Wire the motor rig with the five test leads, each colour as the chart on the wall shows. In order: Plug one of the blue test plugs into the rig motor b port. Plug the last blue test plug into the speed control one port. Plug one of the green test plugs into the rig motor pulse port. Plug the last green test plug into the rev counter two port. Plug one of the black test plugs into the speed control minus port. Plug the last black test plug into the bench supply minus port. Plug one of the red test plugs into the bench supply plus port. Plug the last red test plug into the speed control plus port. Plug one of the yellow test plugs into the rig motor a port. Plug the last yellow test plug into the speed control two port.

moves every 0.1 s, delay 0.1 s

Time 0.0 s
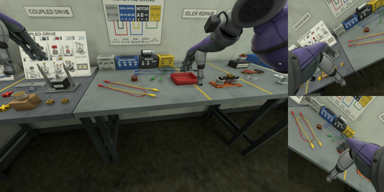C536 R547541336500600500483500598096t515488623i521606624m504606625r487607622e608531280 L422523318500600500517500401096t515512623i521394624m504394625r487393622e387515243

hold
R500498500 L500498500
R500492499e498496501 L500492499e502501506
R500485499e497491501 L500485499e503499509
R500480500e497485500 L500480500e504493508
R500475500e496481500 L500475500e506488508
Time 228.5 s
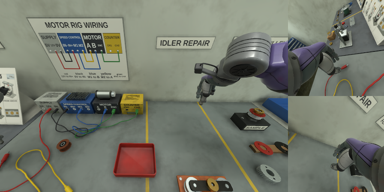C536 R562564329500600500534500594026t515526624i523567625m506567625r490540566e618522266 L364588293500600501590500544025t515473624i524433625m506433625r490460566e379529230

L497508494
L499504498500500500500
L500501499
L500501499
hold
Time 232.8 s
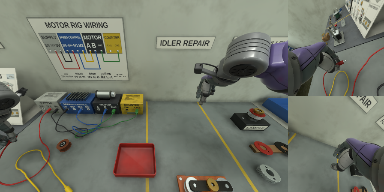C536 R562564329500600500534500594026t515526624i523567625m506567625r490540566e618522266 L376589301500600500596500527006t514465624i524443626m507445626r490457557e381527236

L539498533500514499500
L534504531500513499500
L528508527500511500500e515498527
L520510522500509500500
L513512517
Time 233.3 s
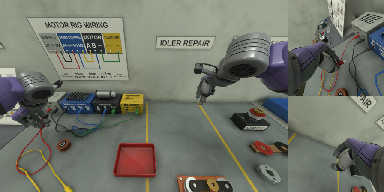C536 R562564329500600500534500594026t515526624i523567625m506567625r490540566e618522266 L395589317500600500600500503006t514465624i524443626m507445626r490457556e388524252

L507510511500502500500
L502505505501501500500
hold
hold
hold
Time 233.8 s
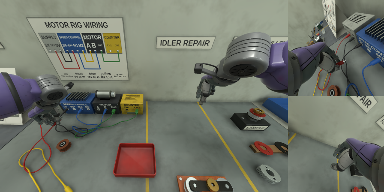C536 R562564329500600500534500594026t515526624i523567625m506567625r490540566e618522266 L399593322500600500600500498006t514465624i524443626m507445626r490457556e391526257

hold
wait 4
L500505509500498500500
L500511519500495500500
L501515526500494500500
L501514527500494500500
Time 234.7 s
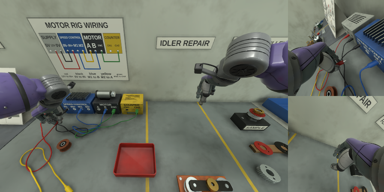C536 R562564329500600500534500594026t515526624i523567625m506567625r490540566e618522266 L399595327500600500600500501006t514465624i524443626m507445626r490457556e394527261

L500511525500496500500
L500507521500498500500
L500504518e515501514
L500502515
L501499512
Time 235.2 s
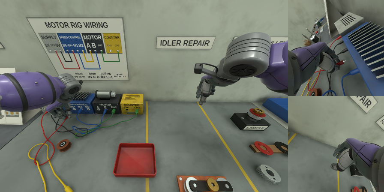C536 R562564329500600500534500594026t515526624i523567625m506567625r490540566e618522266 L399600339500600499600500508006t514465624i524443626m507445626r490457556e404531271

L500500509
L500500507
L500500505
L500499504
L500500504
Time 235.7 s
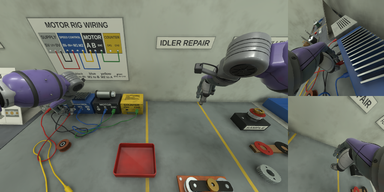C536 R562564329500600500534500594026t515526624i523567625m506567625r490540566e618522266 L399600344500600500600500508006t514465624i524443626m507445626r490457556e408532275

hold
L500500501
hold
hold
L500500503t502485495i499508497m499507496
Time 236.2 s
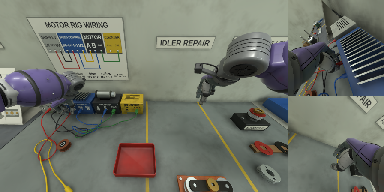C536 R562564329500600500534500594026t515526624i523567625m506567625r490540566e618522266 L399600345500600500600500508006t514465624i524443626m507445626r490457556e409532275

L501500505t502484495
L502500506
L502500506i498508497
hold
hold
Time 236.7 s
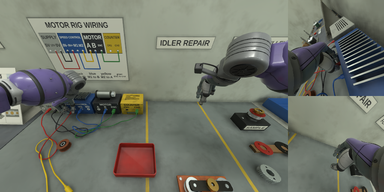C536 R562564329500600500534500594026t515526624i523567625m506567625r490540566e618522266 L399600346500600499600500508006t513465624i524443626m506445625r490457556e411533277

hold
L501500500t503486496i499507497m500506497
L500500499t502493498i499502499m500501499r500502504
L499502498500502500500t501501500i500497500m500495500r500502507
L500503498500503500500t501504500i500495500m500494500r500500507
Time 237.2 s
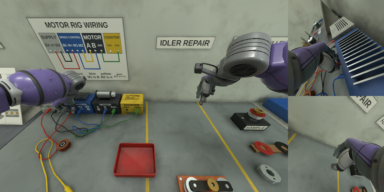C536 R562564329500600500534500594026t515526624i523567625m506567625r490540566e618522266 L399600346500600500600500507007t514465624i524442626m506443625r490458558e410533276

L500502498500502500500t501504500i500496499m500494500r500501506
Lm500497500
Li500499500
hold
Lt500497500i500502500m500503500
Lt500495500i500505500m500505500
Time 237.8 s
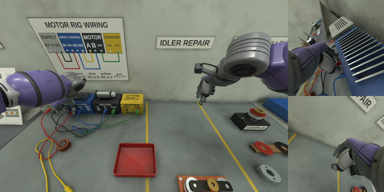C536 R562564329500600500534500594026t515526624i523567625m506567625r490540566e618522266 L399601346500600500600500505016t515469624i524438625m506438625r490460566e409533275

Lt500495500i500505500m500505500
Lt500498500i500505500m500505500
Lt500501500i500501500m500505500
Lt500498499i500502499m500501499
Lt501484495i498507497m500505497r500500499
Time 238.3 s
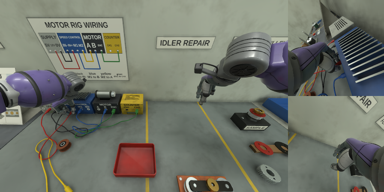C536 R562564329500600500534500594026t515526624i523567625m506567625r490540566e618522266 L399601346500600500600500505009t515467625i524442626m506444626r490460566e409533275

Lt503470488i497513495m499510494r500500497
Lt505463482i496518492m499516491
L501500504t505465482r500500497
L502500508r500500497
L503500510
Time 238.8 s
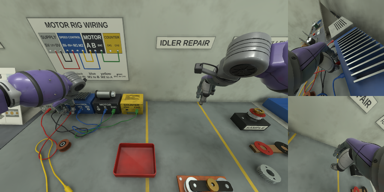C536 R562564329500600500534500594026t515526624i523567625m506567625r490540566e618522266 L400601346500600499600500505005t513463624i521442625m502444625r490460562e409533276

L503500511i499519492r500500497
L504500511
L505501510r500499497
L504501509
L502500508
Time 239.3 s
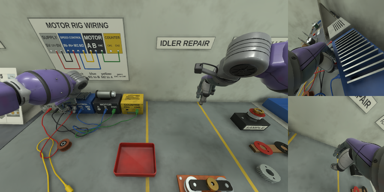C536 R562564329500600500534500594026t515526624i523567625m506567625r490540566e618522267 L400601349500600499600500506004t510462623i520441626m501443625r490459558e413534279

Lt509467483r500499499
hold
hold
L501500504t508474488i501516493m504514493r500499499
L499500501t508480492i502513495m504511495
L498500499t507483494i501511496m503509496
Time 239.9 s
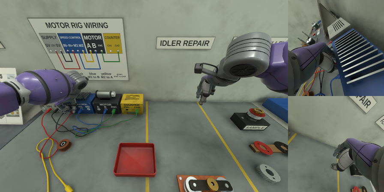C536 R562564329500600500534500594026t515526624i523567625m506567625r490540566e618522266 L400601349500600499600500505004t510462623i521442626m502443625r490458556e413534279

L499500498t505486495i499509497m501508496
L499500499t504487496m500507497
Lt503489497i499507498m500506498
Lt503490497m500505498
Li499506498
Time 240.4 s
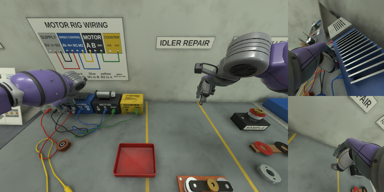C536 R562564329500600500534500594026t515526624i523567625m506567625r490540566e618522266 L400601347500600500600500505006t513464624i524442626m506443625r490457556e410534277

Lt502490497
Lt502491497
Lt502492498i499504499m499503499r500500501
Lt502498499i500499499m500498499r500502504
Lt502505500i500494500m500492500r500502508
Lt501508500i500492500m500491500r500500507
Lt501508500i500493500r500501506
Lt500504500
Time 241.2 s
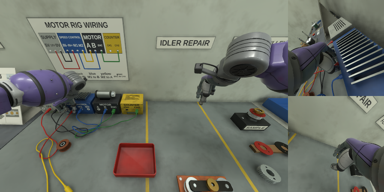C536 R562564329500600500534500594026t515526624i523567625m506567625r490540566e618522266 L399601347500600500600500505017t515469624i524437625m506437625r490459563e410534277

Li500499500
hold
L502495498500503500500
L506485495500507500500
L510480491500514500500e483480485
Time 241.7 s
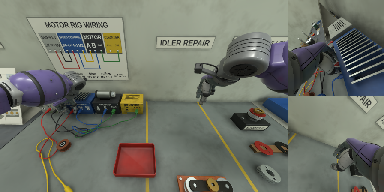C536 R562564329500600500534500594026t515526624i523567625m506567625r490540566e618522266 L400600347500600500600500503024t515473624i524434625m506434625r490460566e409533276

L514483488500522500500
L517488486500526500500
L518491485500528499500
L519493485500528499500
L520494484500528500500
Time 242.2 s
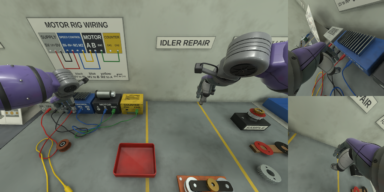C536 R562564329500600500534500594026t515526624i523567625m506567625r490540566e618522266 L407592340500600500593500463024t515473624i524434625m506434625r490460566e398525265

L520495484499528500500e485494477
L520496483499528499500e485495477
L520497483500528499500e485498476
L521499483500528500500
L521498484500528500500
